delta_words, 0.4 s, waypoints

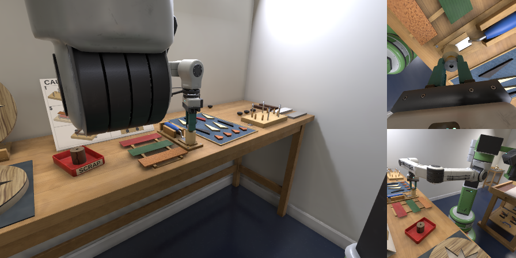R -7 277 774, 0 100 0, -29 0 96, 28. Base. Camera 367, 1 35 94, 100 -2 0

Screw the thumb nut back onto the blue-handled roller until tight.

R up 1 away 1 cw 48 close 28 B500500500
